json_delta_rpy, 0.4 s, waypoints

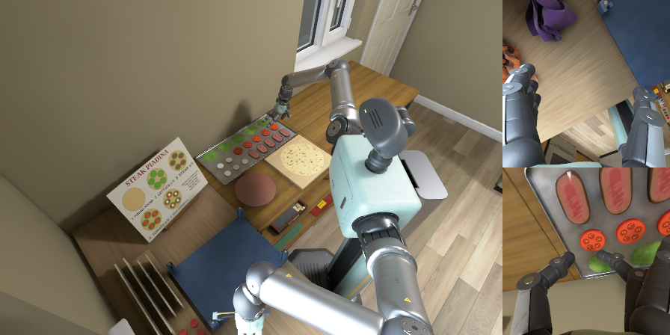R 241 -787 93, 7 -16 -98, 87 50 -2, 29, tips 0 -25 145, 23 99 133, 0 22 146, -23 99 133. L 450 367 296, 0 0 -100, 0 -100 0, 126, tips 0 76 145, 23 -74 147, 0 -74 147, -23 -74 147. Base. Camera 457 542 1216, -2 -64 -77, -100 3 1

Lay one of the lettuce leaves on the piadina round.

{"right": {"position": {"x": 82.5, "y": -65.8, "z": -22.5}, "rotation": {"roll": -4.3, "pitch": -3.3, "yaw": -5.6}, "grip": 0.24, "thumb": {"thumb_x": 0.0, "thumb_y": -0.3, "thumb_z": 0.1}, "index": {"index_x": 0.0, "index_y": 2.9, "index_z": -2.8}, "middle": {"middle_x": 0.0, "middle_y": 1.1, "middle_z": 0.0}, "ring": {"ring_x": 0.0, "ring_y": 4.4, "ring_z": -4.3}}, "left": {"position": {"x": 0.1, "y": 0.2, "z": -0.2}}, "base": {"forward": -0.1, "left": 0.0, "turn_left": 0.0}}
